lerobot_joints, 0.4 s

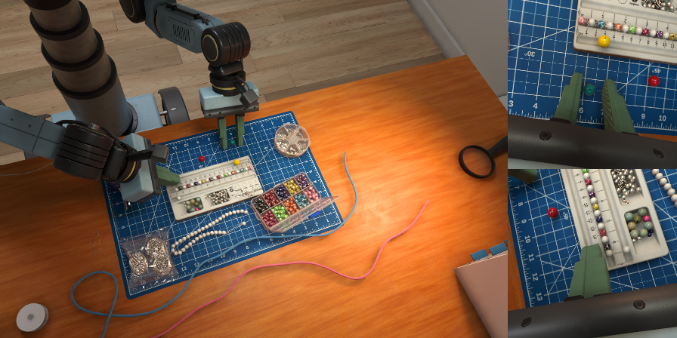R joints 36 -4 -48 73 -133 72 -40, 441 136 26, 4 58 -81, 100 -7 0, 0. L joints -5 -10 17 123 4 -88 157, 387 280 18, 50 -5 -87, -8 -100 1, 24. Torso joints 272. Camera 742 112 717, -36 25 -90, 34 93 12
{"right_j1.pos": 36.0, "right_j2.pos": -3.6, "right_j3.pos": -48.2, "right_j4.pos": 72.8, "right_j5.pos": -133.5, "right_j6.pos": 72.2, "right_j7.pos": -39.9, "right_grip.pos": 0, "left_j1.pos": -4.9, "left_j2.pos": -10.3, "left_j3.pos": 17.0, "left_j4.pos": 123.2, "left_j5.pos": 4.2, "left_j6.pos": -88.3, "left_j7.pos": 156.5, "left_grip.pos": 22, "t1.pos": 271.7}

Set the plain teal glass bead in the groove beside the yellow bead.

{"right_j1.pos": 36.0, "right_j2.pos": -3.7, "right_j3.pos": -48.2, "right_j4.pos": 72.4, "right_j5.pos": -133.6, "right_j6.pos": 72.2, "right_j7.pos": -39.9, "right_grip.pos": 0, "left_j1.pos": -4.7, "left_j2.pos": -10.3, "left_j3.pos": 17.1, "left_j4.pos": 123.1, "left_j5.pos": 4.3, "left_j6.pos": -88.3, "left_j7.pos": 156.5, "left_grip.pos": 12, "t1.pos": 271.6}
